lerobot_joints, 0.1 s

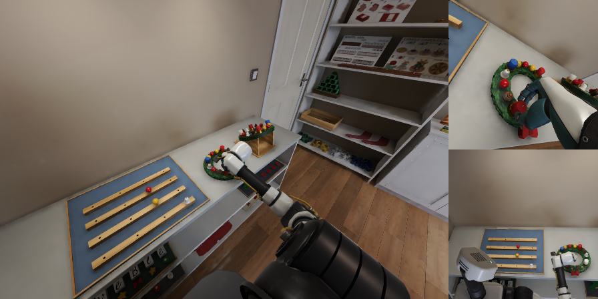R joints 7 41 104 24 -73 31, 478 -455 889, 1 0 -100, 93 -36 0, 22, tips 15 27 124, 24 64 125, 6 63 125, -10 42 56, -22 42 51. Torso joints 359. Base. Camera 70 -63 1473, 58 -53 -62, -66 -75 2
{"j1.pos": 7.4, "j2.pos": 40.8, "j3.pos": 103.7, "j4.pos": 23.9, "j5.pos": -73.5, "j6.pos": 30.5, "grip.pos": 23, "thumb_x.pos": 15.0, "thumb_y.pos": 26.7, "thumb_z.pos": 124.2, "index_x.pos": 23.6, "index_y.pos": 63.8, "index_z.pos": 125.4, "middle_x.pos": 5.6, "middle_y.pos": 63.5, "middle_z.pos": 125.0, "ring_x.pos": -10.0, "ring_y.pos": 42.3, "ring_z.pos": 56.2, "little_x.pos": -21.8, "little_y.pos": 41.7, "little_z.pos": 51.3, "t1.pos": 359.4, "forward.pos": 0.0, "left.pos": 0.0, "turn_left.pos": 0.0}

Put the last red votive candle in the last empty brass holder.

{"j1.pos": 7.3, "j2.pos": 40.5, "j3.pos": 103.4, "j4.pos": 23.7, "j5.pos": -73.1, "j6.pos": 30.4, "grip.pos": 7, "thumb_x.pos": 16.0, "thumb_y.pos": 38.5, "thumb_z.pos": 121.2, "index_x.pos": 22.4, "index_y.pos": 57.0, "index_z.pos": 123.7, "middle_x.pos": 5.5, "middle_y.pos": 58.2, "middle_z.pos": 123.0, "ring_x.pos": -10.4, "ring_y.pos": 41.8, "ring_z.pos": 56.6, "little_x.pos": -21.2, "little_y.pos": 40.8, "little_z.pos": 52.0, "t1.pos": 359.4, "forward.pos": 0.0, "left.pos": 0.1, "turn_left.pos": 0.0}
